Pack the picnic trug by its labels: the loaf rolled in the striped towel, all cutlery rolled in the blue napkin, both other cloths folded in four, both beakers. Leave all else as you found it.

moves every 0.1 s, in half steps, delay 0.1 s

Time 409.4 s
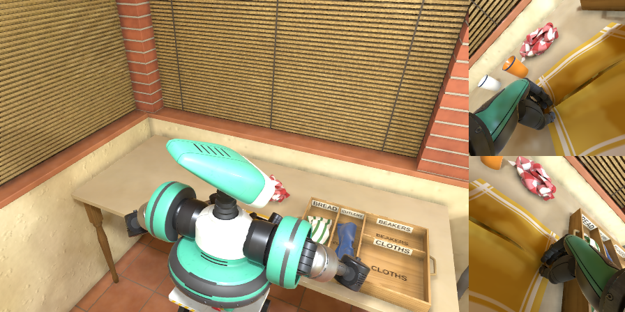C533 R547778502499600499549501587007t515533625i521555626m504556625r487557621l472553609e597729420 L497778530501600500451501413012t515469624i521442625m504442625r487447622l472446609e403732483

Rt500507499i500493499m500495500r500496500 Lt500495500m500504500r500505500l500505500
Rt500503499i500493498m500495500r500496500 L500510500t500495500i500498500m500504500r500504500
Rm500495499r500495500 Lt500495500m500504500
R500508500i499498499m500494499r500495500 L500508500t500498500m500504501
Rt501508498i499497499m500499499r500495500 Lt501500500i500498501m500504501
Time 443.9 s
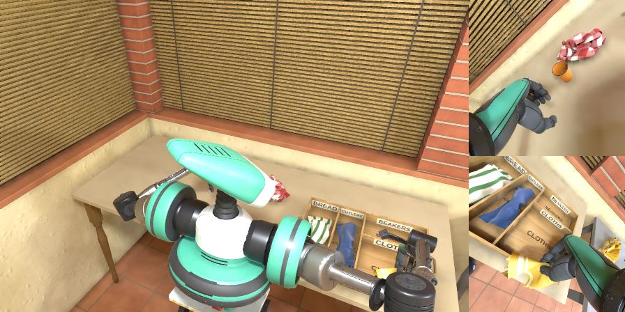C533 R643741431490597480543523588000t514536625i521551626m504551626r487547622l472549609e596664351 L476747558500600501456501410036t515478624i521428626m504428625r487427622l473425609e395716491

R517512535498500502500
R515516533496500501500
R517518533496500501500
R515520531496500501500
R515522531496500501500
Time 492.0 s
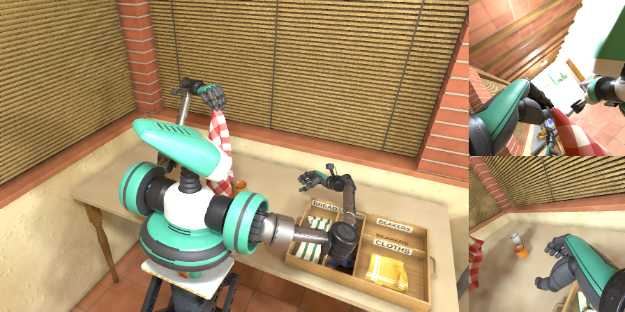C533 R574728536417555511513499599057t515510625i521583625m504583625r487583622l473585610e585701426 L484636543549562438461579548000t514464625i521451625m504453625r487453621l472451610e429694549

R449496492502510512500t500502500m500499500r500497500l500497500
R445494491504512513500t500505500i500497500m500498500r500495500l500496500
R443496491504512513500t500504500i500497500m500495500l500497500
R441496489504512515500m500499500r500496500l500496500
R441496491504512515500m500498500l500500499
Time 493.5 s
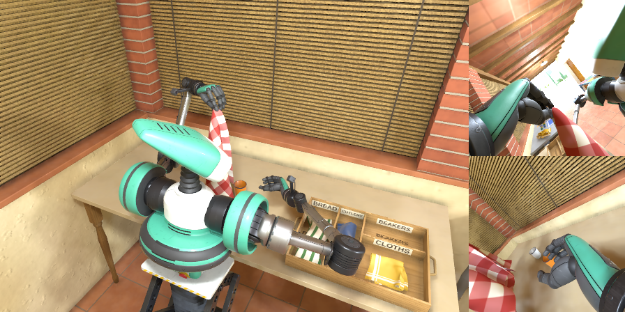C533 R530724533412527539540500591033t515524624i521572625m504572625r487572622l473573609e584698412 L484636543549562438461579548000t514464625i521451625m504453625r487453621l472451610e429694549

R440498509505508507500t500501500i500500501l500499500
R444498507503508507500t500503499i500499500m500499500
R450498506501506506500t500498501i500499500m500498500r500499500l500499500
R457500505501504504500t500501500i500498500m500499500
R461500504501504504500t500504500i500497500l500499500
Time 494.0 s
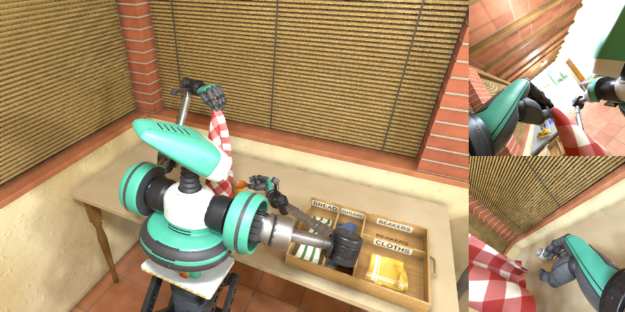C533 R516723535413520545546500589029t515527624i521571625m504571625r487570622l472572609e585698419 L484636543549562438461579548000t514464625i521451625m504453625r487453621l472451610e429694549

R471500502502504502500t500501500i500499500
R480498501502502502500t500498500i500499500m500498500
R490500500
R496500501
hold
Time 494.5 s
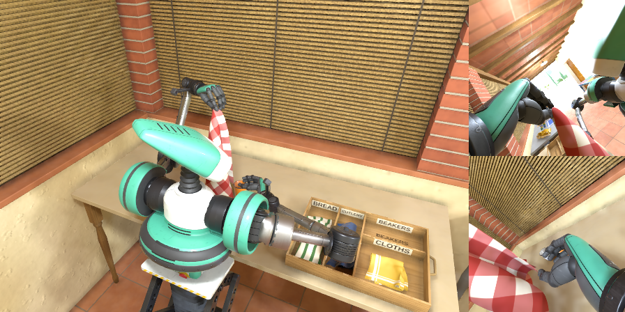C533 R509723536414517547548500588028t515526624i521568625m504569625r487569622l472571609e585700424 L484636543549562438461579548000t514464625i521451625m504453625r487453621l472451610e429694549

hold
R493500503
R487500506i500499500r500499500
R478502511500502500500
R476502512l500499500
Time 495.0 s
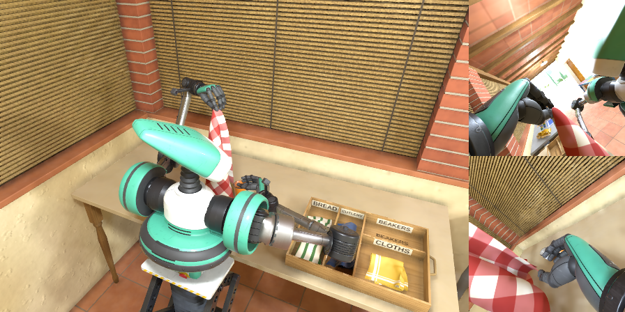C533 R507723537414517547548500588028t515525624i521568625m504568625r487569622l472571609e585701426 L484636543549562438461579548000t514464625i521451625m504453625r487453621l472451610e429694549

R474502512m500499500
R474502512m500501500
R472502512t500504500i500497500m500499500
R474502512t500501500i500499500
R480502511i500501500
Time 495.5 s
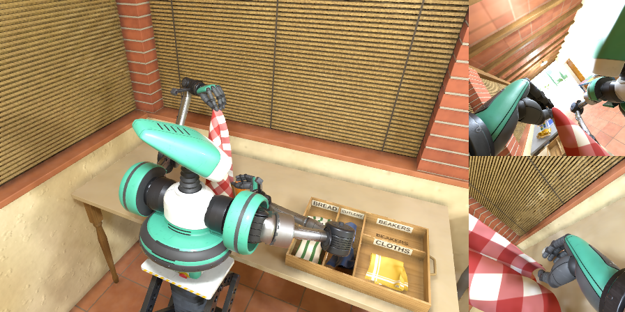C533 R501724540414517548549500587027t515526624i521567625m504569625r487568622l472570609e584703433 L484636543549562438461579548000t514464625i521451625m504453625r487453621l472451610e429694549

R485502508i500502500e499496522
Ri500501500e500494514
hold
hold
R500498500
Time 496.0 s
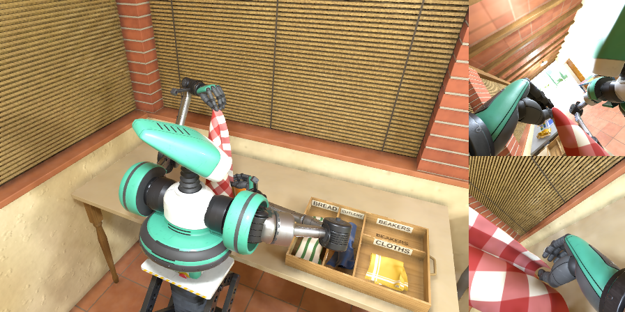C533 R497725542414517548549500587026t515527624i521568625m504567625r487568622l472570609e584703438 L484636543549562438461579548000t514464625i521451625m504453625r487453621l472451610e429694549

hold
Rt500502500i500497500m500498500r500497500l500497500
Rt500504500i500495500m500495500r500494500l500495500
Ri500495500l500495500
Rt500504500i500494500m500495500r500494500l500495500
Rt500503500i500494500m500495500r500494500l500495500
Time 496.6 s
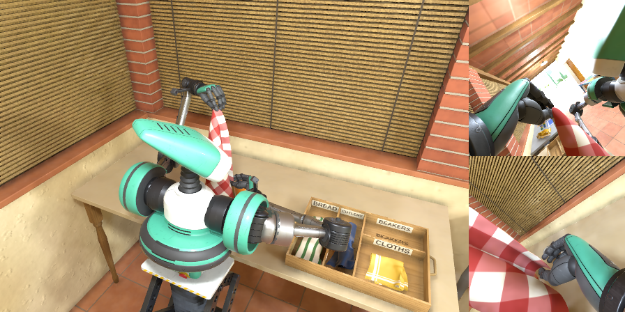C533 R497725542414517548549500587016t515531624i521562626m504562625r487562622l472565609e584703438 L484636543549562438461579548000t514464625i521451625m504453625r487453621l472451610e429694549

Rt500503500i500494500m500495500r500494500l500495500
Rt500504500i500494500m500495500r500494500l500495500
Rt500504500i500494500m500495500r500494500l500494500
Rt500504500i500494500m500495500r500495500l500494500
Rt500504500m500495500l501495500
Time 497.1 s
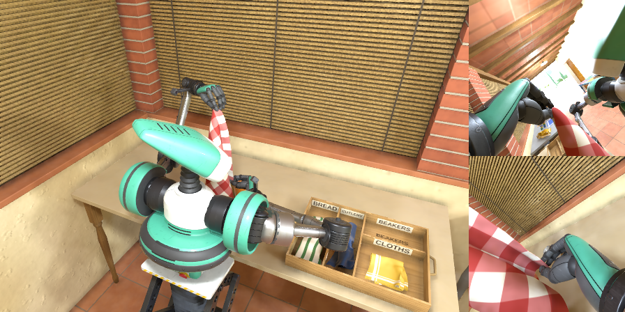C533 R497725542414517548549500587003t515536624i521553626m504554625r487553622l472556609e584703438 L484636543549562438461579548000t514464625i521451625m504453625r487453621l472451610e429694549

Rt500504500i500494498m500495500r500494500l501494500
Rt500505500m500495500l500495500
Rt500506500m500495500
Rt500505499i499497499m500499499
Rt501510497i499494498m500497498
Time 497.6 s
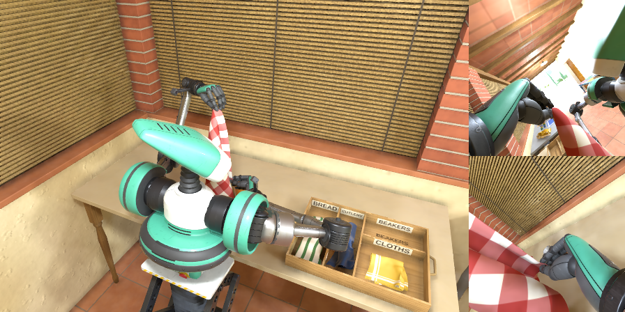C533 R497725542414517548549500587000t515537626i521551626m504550626r487547622l472549609e584703438 L484636543549562438461579548000t514464625i521451625m504453625r487453621l472451610e429694549

Rt501511496i499492498
hold
hold
hold
hold
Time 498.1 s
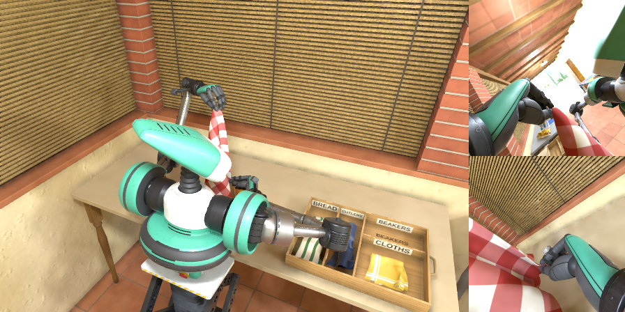C533 R497725542414517548549500587000t514537625i521549625m504549625r487547622l472549609e584703438 L484636543549562438461579548000t514464625i521451625m504453625r487453621l472451610e429694549

hold
hold
hold
hold
hold
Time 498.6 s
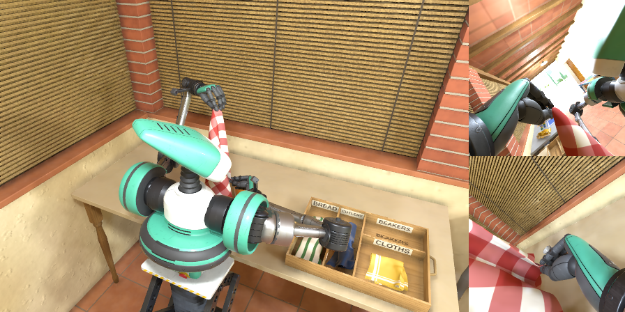C533 R497725542414517548549500587000t514537625i521549625m504549625r487547622l472549609e584703438 L484636543549562438461579548000t514464625i521451625m504453625r487453621l472451610e429694549

hold
hold
hold
hold
hold
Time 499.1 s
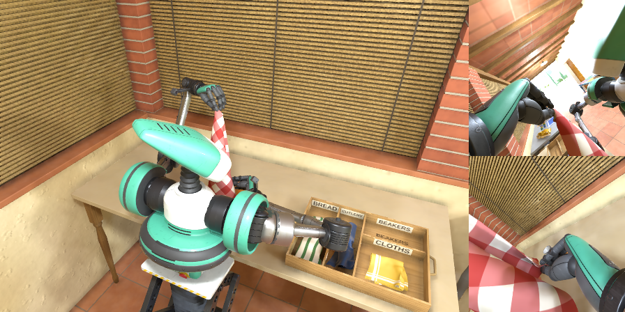C533 R497725542414517548549500587000t513537625i521549625m504549626r487547622l472549609e584703438 L484636543549562438461579548000t514464625i521451625m504453625r487453621l472451610e429694549

hold
hold
hold
hold
hold
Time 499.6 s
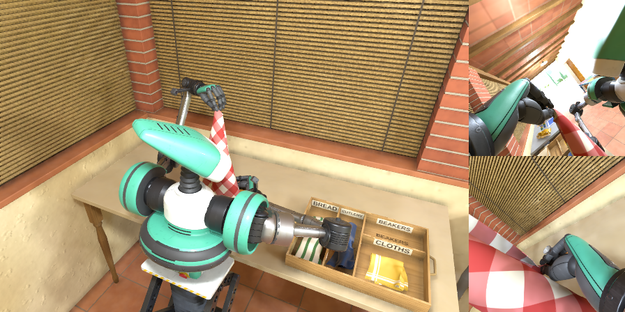C533 R497725542414517548549500587000t513538625i521549625m504549626r487547622l472549609e584703438 L484636543549562438461579548000t514464625i521451625m504453625r487453621l472451610e429694549

hold
hold
hold
hold
hold
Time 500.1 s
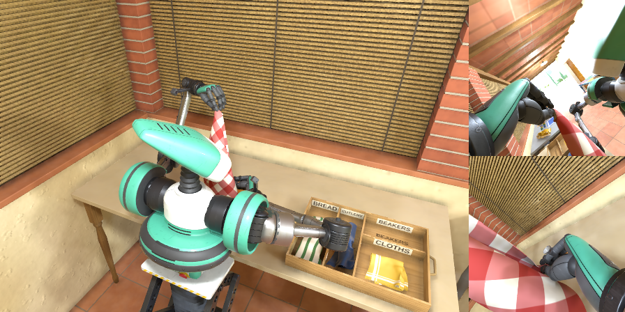C533 R497725542414517548549500587000t513538625i521549625m504549626r487547622l472549609e584703438 L484636543549562438461579548000t514464625i521451625m504453625r487453621l472451610e429694549

hold
hold
hold
hold
hold
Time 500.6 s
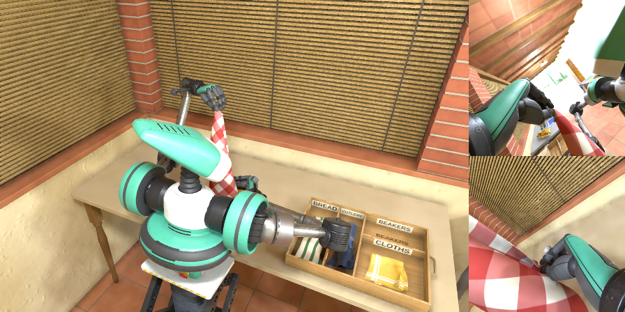C533 R497725542414517548549500587000t513538625i521549625m504549626r487547622l472549609e584703438 L484636543549562438461579548000t514464625i521451625m504453625r487453621l472451610e429694549

hold
hold
hold
hold
hold
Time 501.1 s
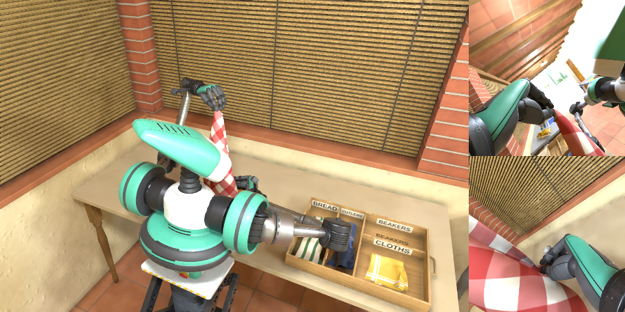C533 R497725542414517548549500587000t513538625i521549625m504549626r487547622l472549609e584703438 L484636543549562438461579548000t514463625i521451625m504453625r487453621l472451610e429694549

hold
hold
hold
hold
hold
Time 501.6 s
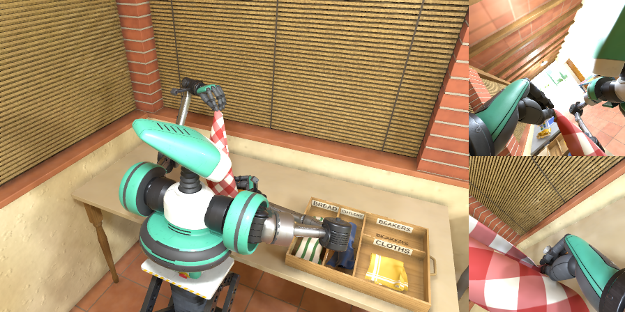C533 R497725542414517548549500587000t513538625i521549625m504549626r487547622l472549609e584703438 L484636543549562438461579548000t514463625i521451625m504453625r487453621l472451610e429694549

hold
hold
Lt502489497
hold
hold
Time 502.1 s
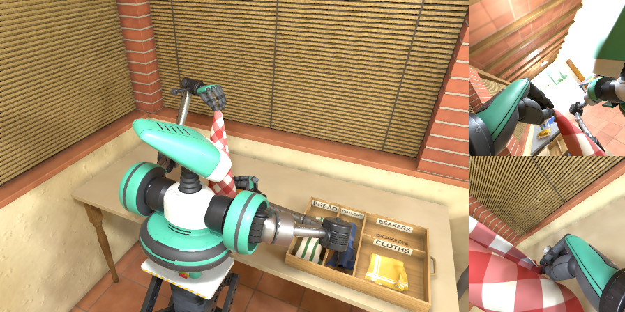C533 R497725542414517548549500587000t513538625i521549625m504549626r487547622l472549609e584703438 L484636543549562438461579548000t513463625i521451625m504452625r487453621l472451610e429694549

hold
hold
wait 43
R504496499498498498500 L500500502500498500500
R510494500498494498500 L499502504
R516492499499490496500 L497504508500496500500
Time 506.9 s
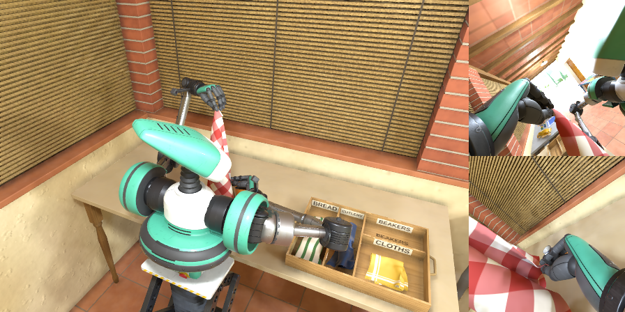C533 R498724542414518547548500588000t513538625i521549625m504549626r487547622l472549609e584703438 L484636544549562439461579548000t512463625i521452625m504452625r487453621l472451610e429694549

R520490499497488493500 L496504510502496500500
R523488498497488491500 L496506512502496500500
R525488498497486491500 L498506514502494500500
R527488498497484491500 L498506514502494502500
R527486498497484491500 L496504514502494502500
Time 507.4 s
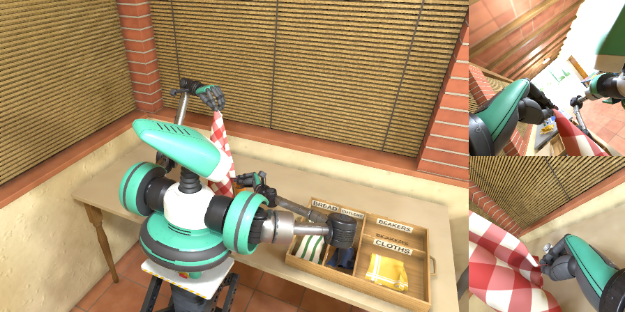C533 R504722541410525535536499593000t513538625i521549625m504550626r487547622l472549609e586694434 L484638547552563442458578547000t512463625i521452625m504452625r487453621l472451610e427695550

R527486498497484491500 L496506514
R527486498497484491500 L496504514502494500500
R527486498497484491500 L496504514502494500500
R525486498497484491500e501482496 L496502514502494502500
R525486498497484491500e501490494 L496502514502496502500
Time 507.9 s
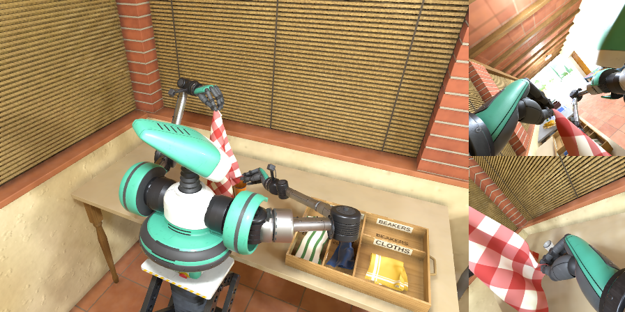C533 R510719540408532523524499597000t513538625i521549625m504550626r487547622l472549609e587687433 L483639551554564445456577546000t512463625i521452625m504452625r487453621l472451610e425694550

R527488498497484491500 L496502514502496502500
R527482498497484491500 L494502513502494502500
R527480498497486491500e500494498 L494500515502494502500
R527476498500490488500e501494494 L494500515502494500500
R525474498500492486500e501496494 L494500513502496502500e486492502
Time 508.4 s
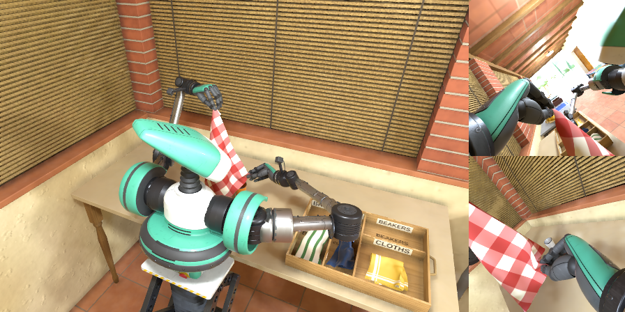C533 R518715539409541509510500600000t513538625i521549625m504550626r487547622l472549609e588684432 L481640555555566449452575545000t512463625i521452625m504452625r487453621l472451610e423693551

R525468498500496486500 L494500513502496502500
R525464498503500484500 L492498513502494502500
R525462498503502482500 L494502513502494502500
R524458500503502482500 L494500515502494500500
R526458500503502482500 L496500515502496500500
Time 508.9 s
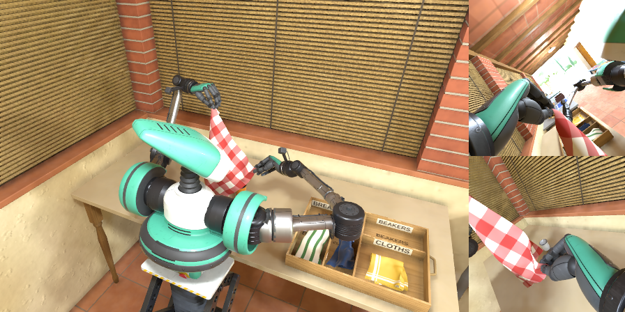C533 R525706539416554509509497600000t513538625i521549625m504550626r487547622l472549609e587679429 L480640559556568452448574543000t512463625i521452625m504452625r487453621l472451610e420691551

R526460500503502482500 L494500515502496502500
R525458498503502482500 L494500513502494502500
R525458498503502482500 L494500513502494502500
R525458498503502482500 L496500514502496502500
R525458498503502484500 L496500514502496502500
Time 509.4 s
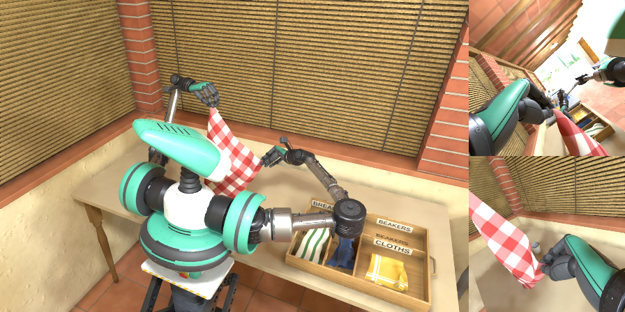C533 R532696539426566512510492599000t513538625i521549625m504550626r487547622l472549609e587675427 L478640563557569456445572542000t512463625i521452625m504452625r487453621l472451610e419689551

R524458500503502484500e497480493 L496500515502494502500
R522462499503502484500e496476497 L496500514502494502500
R514474498502502488500e498488498 L497500508
R504490499e500498500
Re500500502
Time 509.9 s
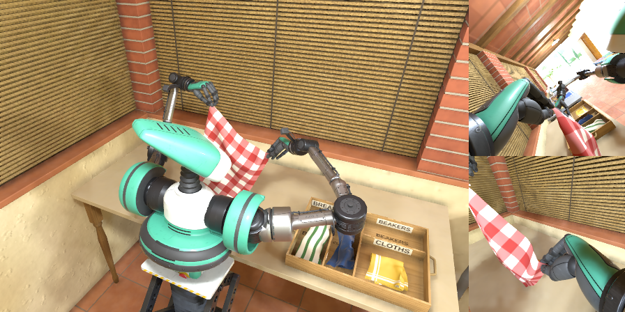C533 R537689539434574515511489599000t513538625i521549625m504550626r487547622l472549609e587671426 L478641566557570458443571541000t512463625i521452625m504452625r487453621l472451610e418688551

hold
hold
hold
hold
hold
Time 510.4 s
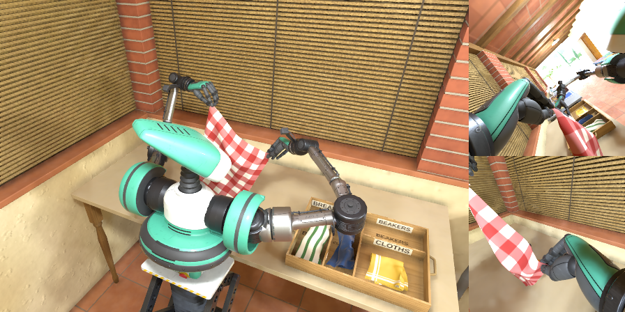C533 R537689539434574515511490599000t513538625i521549625m504550626r487547622l472549609e587671426 L478641566557570458443571541000t512463625i521452625m504452625r487453621l472451610e418688551

R510484500501500494500 L499500506502498500500
R518470499502500486500 L498500514
R520460501503502482500 L496502515502496502500
R518460501503504482500 L496502514502496502500
R518462503503506484500 L496502514502496502500
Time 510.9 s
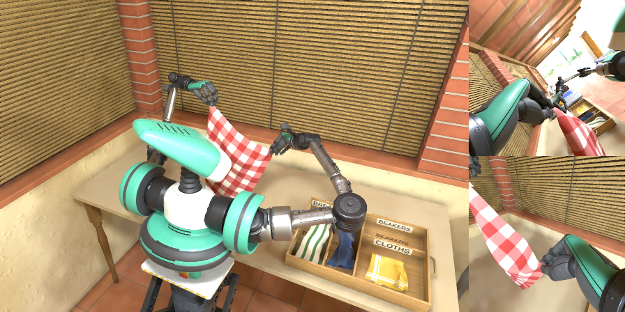C533 R541683539441579517510487599000t513538625i521549625m504550626r487547622l472549609e586669427 L477641568557571460441570541000t512463625i521452625m504452625r487453621l472451610e417687551

R516464503504508486500 L497502516502496502500
R514466504506510487500 L500502514502496502500
R510468504506510487500 L500504514502496500500
R507468505506510487500 L498504514502496500500
R507468507506510487500 L497504516502496502500
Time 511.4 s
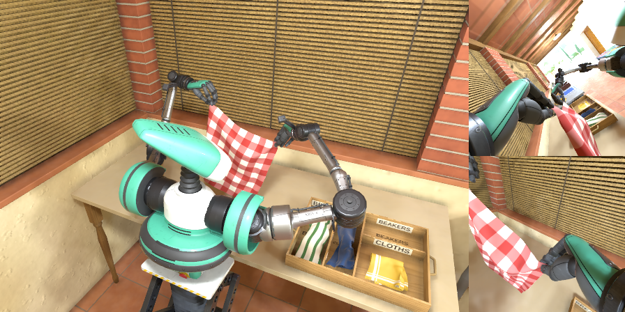C533 R546674541454585525517480597000t513538625i521549625m504550626r487547622l472549609e585665427 L477642573558573463439569539000t512463625i521452625m504452625r487453621l472451610e417685552

R507468507506510485500e493476503 L497502516502496502500
R509470506504510485500 L500502514
R507468505506510487500 L500504514500496500500
R507468505506510487500 L502504514500496502500
R507468505506510487500 L502504514502496502500
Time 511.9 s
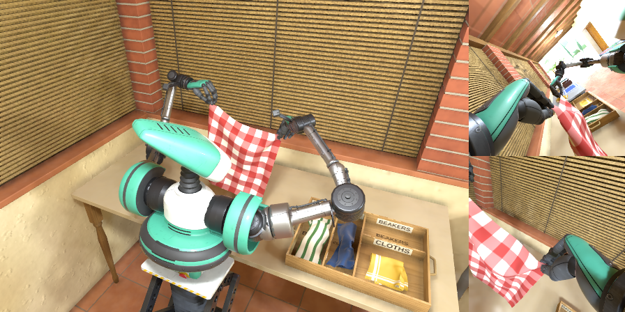C533 R548666543467588533522473594000t513538625i521549625m504550626r487547622l472549609e584661428 L477643577558574465437568538000t512463625i521452625m504452625r487453621l472451610e417684552

R507470507506510487500 L500504514502496502500
R507470507506512487500 L500504514502496502500
R507470505506512487500 L500504514502496500500
R507468505506510487500 L502504514502496500500
R509468507506510487500 L502504514502496502500
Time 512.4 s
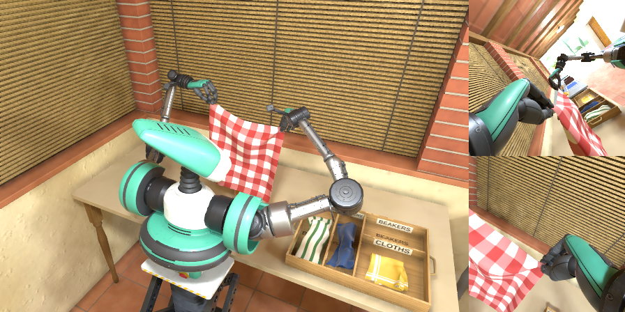C533 R551659545481590540527465590000t513538625i521549625m504550626r487547622l472549609e583657430 L477645581558575468435566537000t512463625i521452625m504452625r487453621l472451610e417682552

R509470507504510486500 L502504514500496502500
R507470507504510486500 L500506514500496502500
R505472505506510487500 L500504514
R505474505506510489500e491480503 L500502512502496500500
R505476505506508491500 L501502508
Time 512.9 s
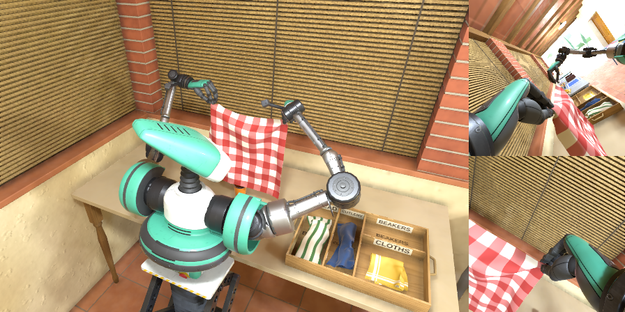C533 R554650548497589546531457585000t513538625i521549625m504549626r487547622l472549609e581651432 L477646585558576471433565535000t512463625i521452625m504452625r487453621l472451610e417680551

R506480503504506490500 L501504508502498502500
R504486503503504492500 L501502506
R504490503503504494500 L501500504500498500500
L500500502500498500500
R500498500
